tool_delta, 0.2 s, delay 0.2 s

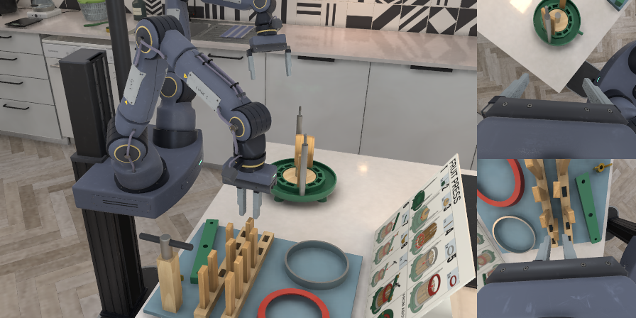R 18 633 887, 0 100 -1, -91 0 41, 22. L 99 514 1474, 10 91 -39, -97 -1 -26, 110. Base. Camera 789, -1 49 87, 100 1 0

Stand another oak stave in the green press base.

R500499523500499500500 L500500500 B500500500
